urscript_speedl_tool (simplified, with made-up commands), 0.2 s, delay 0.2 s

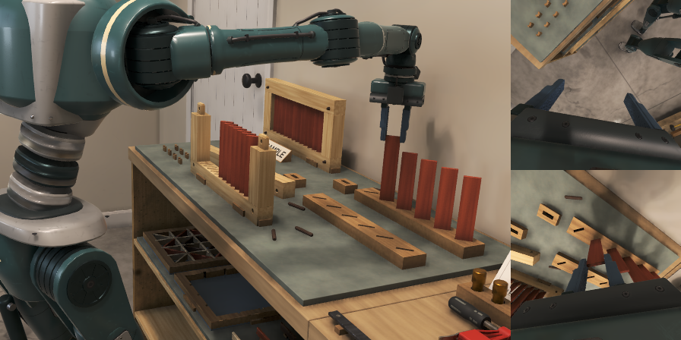R 317 298 1363, 0 100 0, 94 0 -35, 31. L -408 212 1636, 0 100 0, -44 0 -90, 110. Base. Camera 484, 1 27 96, 100 -4 0

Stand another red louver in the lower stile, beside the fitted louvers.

right: speedl(in_tool([-0.013, -0.205, -0.083, 0.00, 0.00, 0.00]), a=5)
right: rq_move(254)
left: speedl(in_tool([0.000, 0.000, 0.000, 0.00, 0.00, 0.00]), a=5)
left: rq_move(0)
set_base([0.000, 0.000, 0.00])
